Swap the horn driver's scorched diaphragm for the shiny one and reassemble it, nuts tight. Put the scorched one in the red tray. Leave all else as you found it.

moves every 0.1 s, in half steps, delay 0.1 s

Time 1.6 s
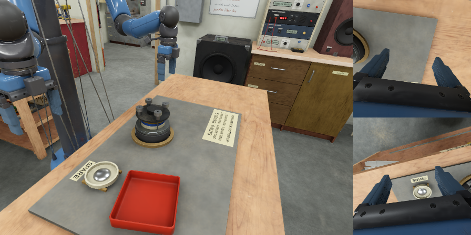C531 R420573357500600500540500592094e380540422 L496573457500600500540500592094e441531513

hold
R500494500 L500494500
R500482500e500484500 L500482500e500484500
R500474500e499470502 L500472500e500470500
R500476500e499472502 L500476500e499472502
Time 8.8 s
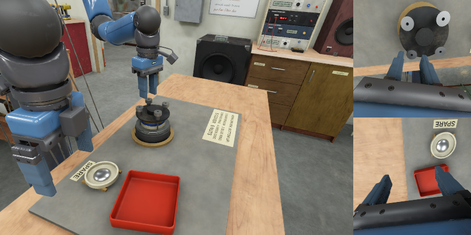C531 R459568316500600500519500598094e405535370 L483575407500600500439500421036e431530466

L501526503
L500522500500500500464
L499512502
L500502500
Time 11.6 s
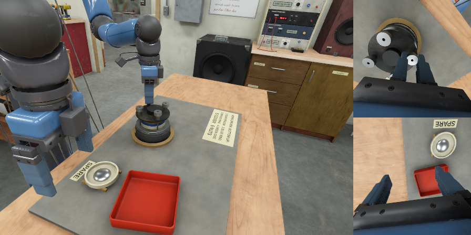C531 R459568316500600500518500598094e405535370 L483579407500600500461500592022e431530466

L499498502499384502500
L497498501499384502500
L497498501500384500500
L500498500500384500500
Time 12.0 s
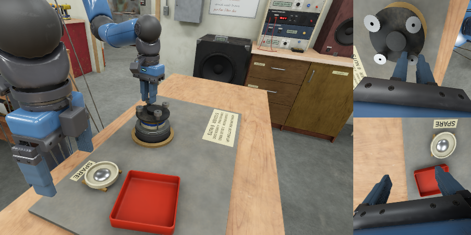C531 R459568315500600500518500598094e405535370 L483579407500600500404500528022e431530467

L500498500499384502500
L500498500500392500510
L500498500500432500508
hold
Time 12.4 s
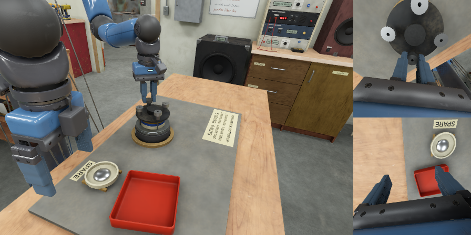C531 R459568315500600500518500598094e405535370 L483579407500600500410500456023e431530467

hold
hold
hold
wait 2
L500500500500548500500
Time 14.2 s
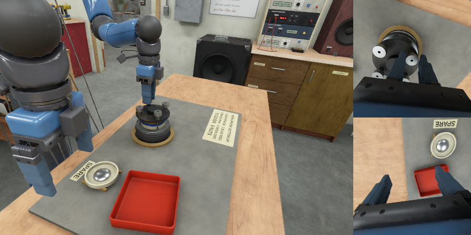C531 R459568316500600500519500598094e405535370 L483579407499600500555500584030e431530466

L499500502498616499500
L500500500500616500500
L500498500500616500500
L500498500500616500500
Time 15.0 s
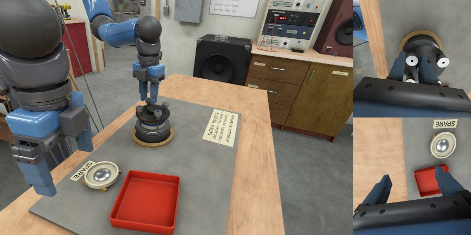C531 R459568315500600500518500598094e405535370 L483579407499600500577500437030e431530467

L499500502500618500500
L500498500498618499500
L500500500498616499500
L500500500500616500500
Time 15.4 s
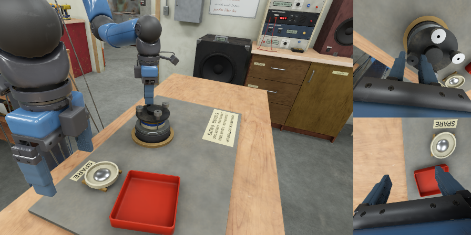C531 R459568316500600500518500598094e405535370 L483579407500600499498499400030e431530467

L499500502500608500470
L500498500500566500500
L500500500500522500500
hold
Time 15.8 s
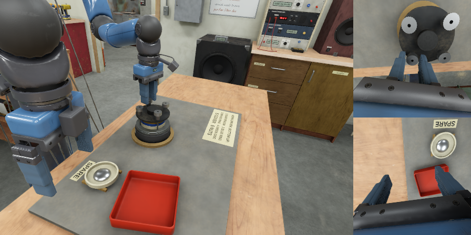C531 R459568316500600500519500598094e405535370 L483579407499600500440500420030e431530466

hold
hold
L499500502500492500500
L499500502500450500500
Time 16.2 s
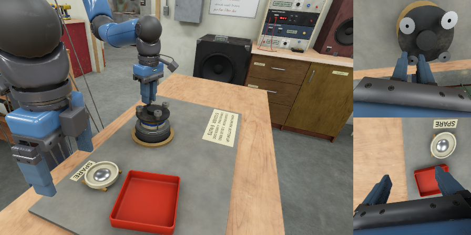C531 R459568315500600500519500598094e405535370 L483579407499600500440499420022e431530466

L499498502500406500500
L499498502500388500500
L499500502500384500500
L499498502502382501500
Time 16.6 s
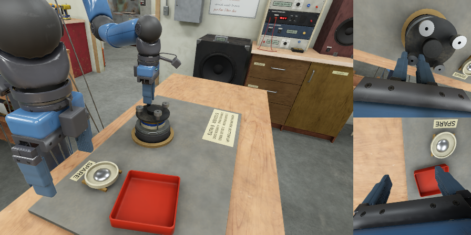C531 R459568315500600500519500598094e405535370 L483579407500600499506499400022e431530467

L499498502502384501500
L499498502502384501500
L499500502502384501500
L499498502502384501500
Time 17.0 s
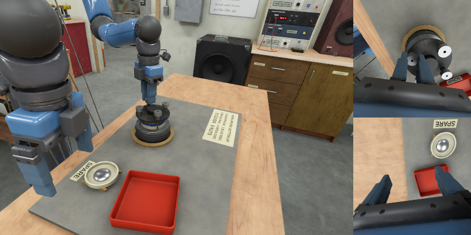C531 R459568315500600500519500598094e405535370 L483579407500600499582499443022e431530467

L499498502502384501500
L499500502501384503500
L499500502501384503500
L499500502501382503500
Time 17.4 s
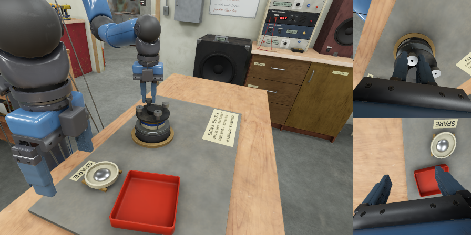C531 R459568315500600500519500598094e405535370 L483579407501600500596500528022e431530467

L499498502501384503500
L499500502501384503500
L499500502499382502500
L499500502499384502500
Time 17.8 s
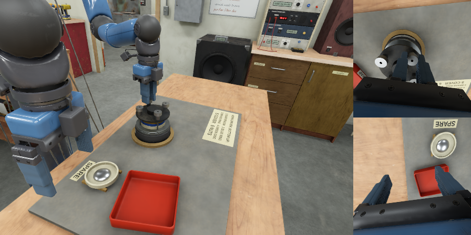C531 R459568315500600500519500598094e405535370 L483579407500600500538500593022e431530466

L499498502499384502500
L499498502499384502500
L499498502499384502500
L499498502499384502500
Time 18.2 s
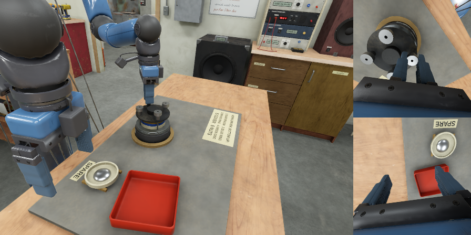C531 R459568315500600500519500598094e405535370 L483579407500600500452500588022e431530466

L499498502500384500500
L499498502500382500500
L499498502500382500500
L499498502500384500500
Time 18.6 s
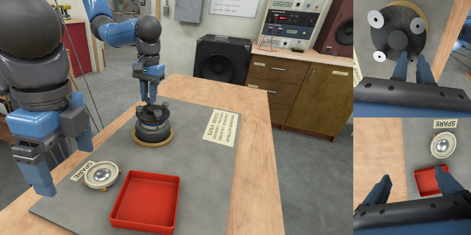C531 R459568315500600500518500598094e405535370 L483579407500600500401500516022e431530466

L499500502500392500510
L499500502500434500508
L499500502500478500500
hold
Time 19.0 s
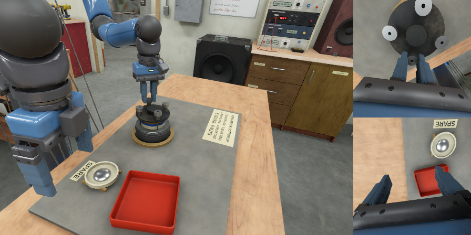C531 R459568315500600500518500598094e405535370 L483579407499600500411500455029e431530467

L500498500
hold
hold
hold
hold
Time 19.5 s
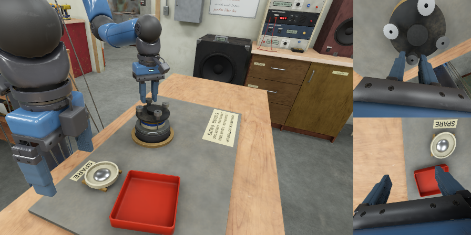C531 R459568315500600500518500598094e405535370 L483579407500600500411500455030e431530467

hold
L500500500500550500500
L500500500500598500500
L500498500498614499500
L500498500498616499500
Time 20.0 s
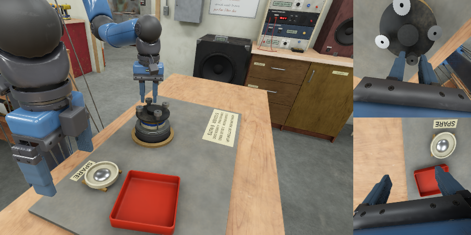C531 R459568316500600500519500598094e405535370 L483578407500600500401500513030e431530467

L500500500500616500500
L500500500500616500500
L500500500500618500500
L500500500500618500500
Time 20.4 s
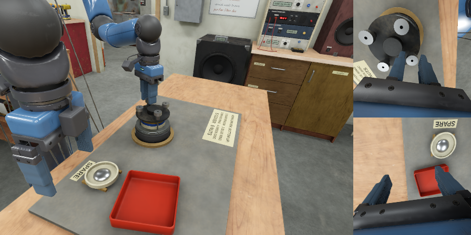C531 R459568316500600500519500598094e405535370 L483579407500600500448500586030e431530466

L500498500500616500500
L499498502500616500500
L499500502500616500500
L500500500500616500500
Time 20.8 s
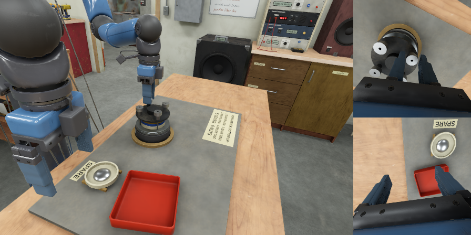C531 R459568316500600500518500598094e405535370 L483578407500600500535500594030e431530466

L500500500498616499500
L500500500498616499500
L500500500500616500500
L500498500500616500500
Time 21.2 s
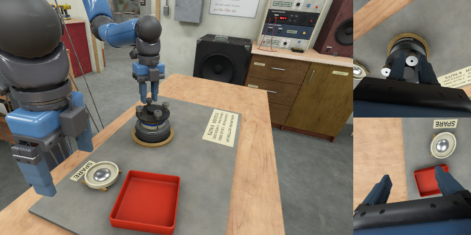C531 R459568316500600500519500598094e405535370 L483579407500600500595500531030e431530466

L500498500500616500500
L500500500501616498500
L500500500501616498500
L497500501500616500500
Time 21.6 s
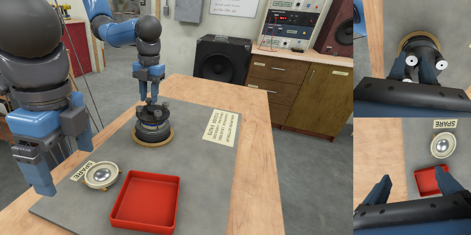C531 R459568316500600500519500598094e405535370 L483579407500600500584500446030e431530466

L499498502500616500500
L500500500500618500500
L500500500500616500500
L500498500498616499500
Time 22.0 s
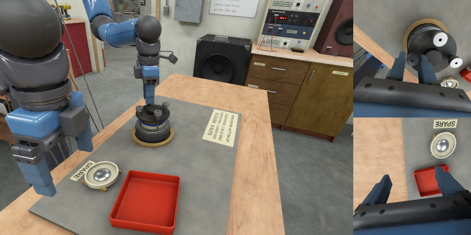C531 R459568316500600500519500598094e405535370 L483579407500600500510500400030e431530466

L500498500500616500500
L500500500500608500469
L500500500500566500500
L499500502500522500500
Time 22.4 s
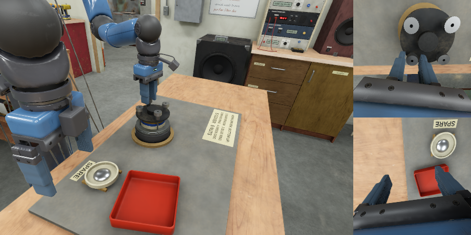C531 R459568316500600500519500598094e405535370 L483579407500600500441500419030e431530466

hold
hold
hold
L500500500500492500500
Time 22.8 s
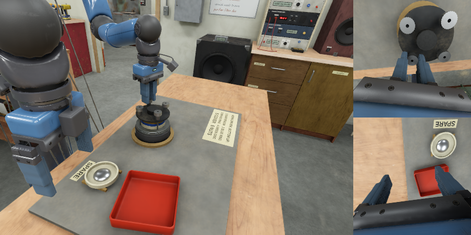C531 R459568315500600500519500598094e405535370 L483578407500600500440500420023e431530466

L500500500500450500500
L500500500500406500500
L500500500500388500500
L500500500500384500500
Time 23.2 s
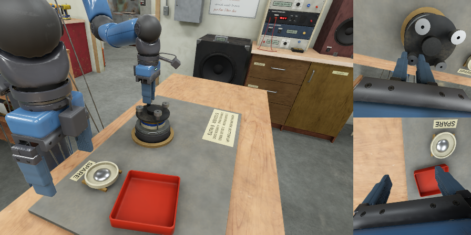C531 R459568316500600500518500598094e405535370 L483578407500600500495500400023e431530466

L500500500500384500500
L500500500500384500500
L500500500500384500500
L500500500500384500500
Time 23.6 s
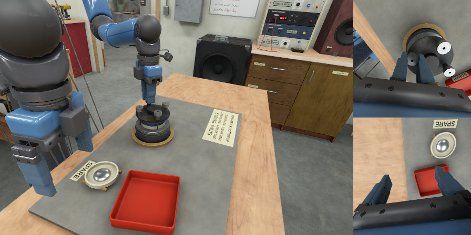C531 R459568316500600500518500598094e405535370 L483578407500600500575500433023e431530466

L500500500500382500500
L500500500500384500500
L500500500500384500500
L500500500500384500500
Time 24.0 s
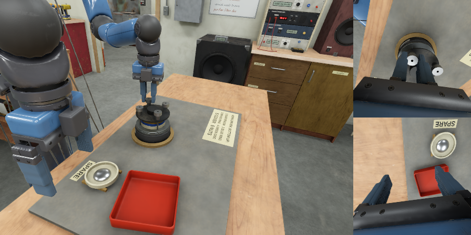C531 R459568316500600500518500598094e405535370 L483578407500600500596500528023e431530466

L500500500500384500500
L500500500500382500500
L500500500500382500500
L500500500500384500500
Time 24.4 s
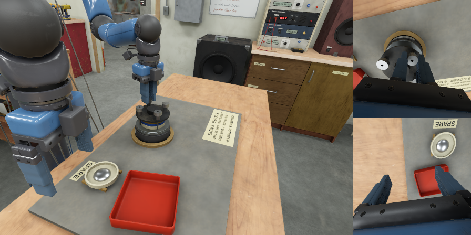C531 R459568316500600500518500598094e405535370 L483578407500600500538500593023e431530466

L500500500500384500500
L500500500500384500500
L500500500500384500500
L500500500500384500500
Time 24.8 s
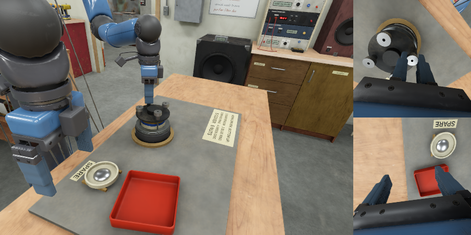C531 R459568316500600500518500598094e405535370 L483578407500600500462500592023e431530466

L500500500500384500500
L500500500500382500500
L500500500500382500500
L500500500500384500500
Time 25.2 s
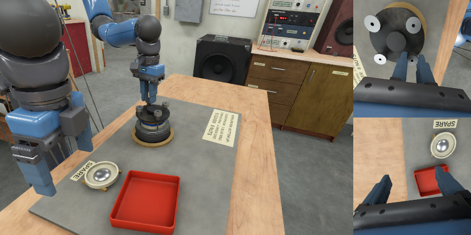C531 R459568316500600500519500598094e405535370 L483578407500600500404500527023e431530466

L500500500500384500500
L500500500500392500510
L500500500500434500507
L500500500500478500500
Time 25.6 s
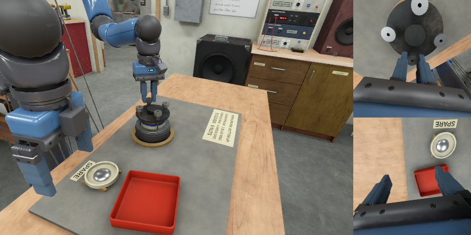C531 R459568316500600500519500598094e405535370 L483578407500600500410500456023e431530466

hold
hold
L500498500500500500500
hold
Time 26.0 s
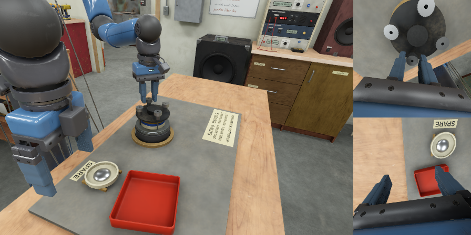C531 R459568316500600500518500598094e405535370 L483578407500600500411500455030e431530466

hold
hold
L500500500500550500500
L500500500500600500500
L500500500500614500500
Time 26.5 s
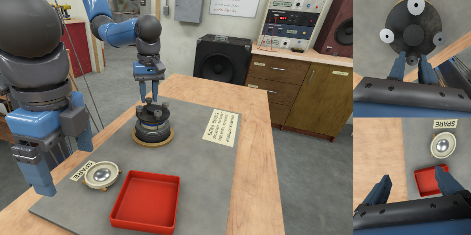C531 R459568316500600500519500598094e405535370 L483578407500600500400500491030e431530466

L499500502500616500500
L499498502500618500500
L500498500500616500500
L500500500500616500500
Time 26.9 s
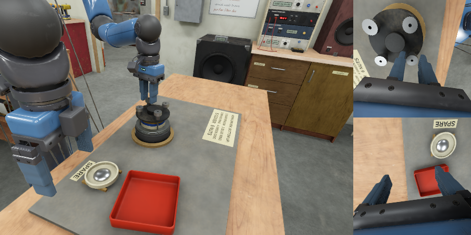C531 R459568316500600500519500598094e405535370 L483578407500600500431500572030e431530466

L500500500500616500500
L500500500500616500500
L500500500500616500500
L500500500500616500500
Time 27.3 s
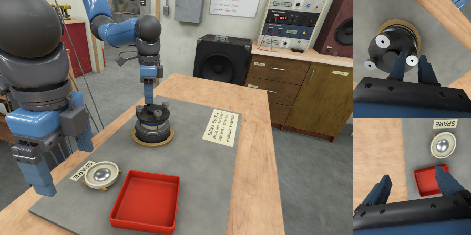C531 R459568316500600500519500598094e405535370 L483578407500600500513500599030e431530466

L499500502500616500500
L499498502500618500500
L500498500500618500500
L500500500500616500500
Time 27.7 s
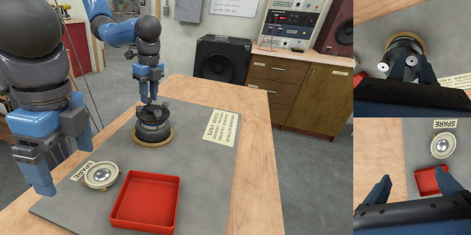C531 R459568316500600500519500598094e405535370 L483578407500600500586500551030e431530466

L498500499500616500500
L498500499500616500500
L500500500500616500500
L500498500500616500500
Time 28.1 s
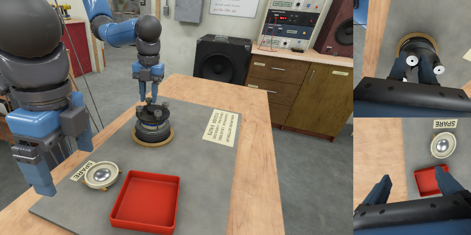C531 R459568316500600500519500598094e405535370 L483578407500600500594500465030e431530466

L500498500500616500500
L500500500498616499500
L499500502498616499500
L499500502500616500500
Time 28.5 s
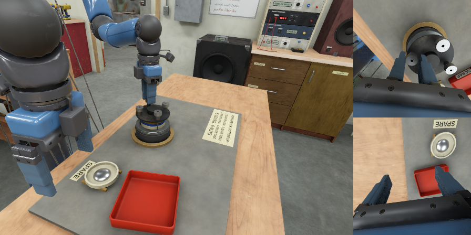C531 R459568315500600500518500598094e405535370 L483578407500600499531500405030e431530467

L500500500501616498500
L500498500500616500500
L500498500500608500470
L500500500498566499500
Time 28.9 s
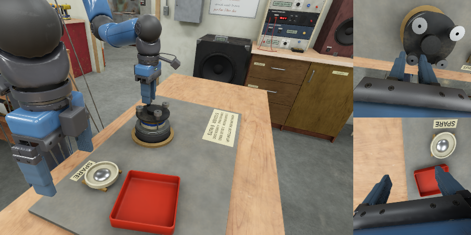C531 R459568316500600500519500598094e405535370 L483578407500600500448500415030e431530466

L500500500500522500500
L499500502500504500500
L499500502500492500500
L500500500500450500500
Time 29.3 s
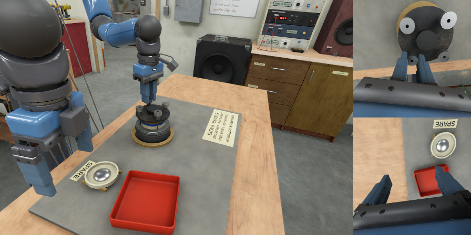C531 R459568315500600500519500598094e405535370 L483578407500600500441500419023e431530466

L499500502500406500500
L500500500500388500500
L500500500500384500500
L500500500500384500500
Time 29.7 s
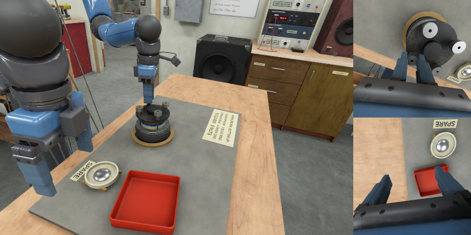C531 R459568316500600500518500598094e405535370 L483578407500600500517500401023e431530466

L500500500500384500500
L500500500500384500500
L500500500500384500500
L500500500500384500500
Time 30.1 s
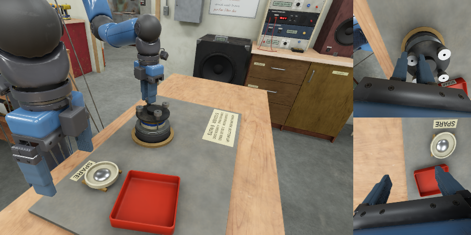C531 R459568316500600500518500598094e405535370 L483578407500600500587500452023e431530466

L500500500500382500500
L500500500499382502500
L500500500499384502500
L500500500500384500500
